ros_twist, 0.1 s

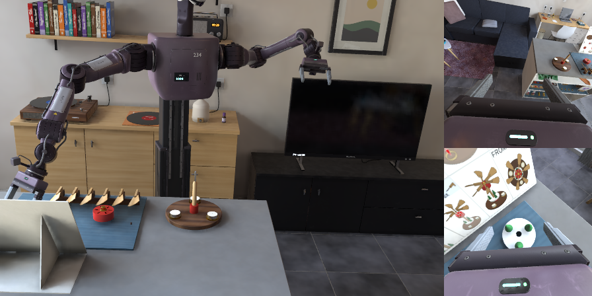R 564 -700 89, 36 -50 -79, -81 -58 0, 110. L 274 550 421, 79 -30 -53, -32 -95 5, 110. Base. Camera 2029 -567 855, -87 34 -36, 34 94 5

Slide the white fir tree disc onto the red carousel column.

right_twist: {linear: {x: 0.006, y: -0.007, z: -0.099}, angular: {x: 0.00, y: 0.00, z: 0.00}}
right_gripper: {position: 0.110}
left_twist: {linear: {x: -0.003, y: 0.001, z: 0.000}, angular: {x: 0.00, y: 0.00, z: 0.00}}
left_gripper: {position: 0.110}
cmd_vel: {linear: {x: 0.000, y: 0.000}, angular: {z: 0.00}}
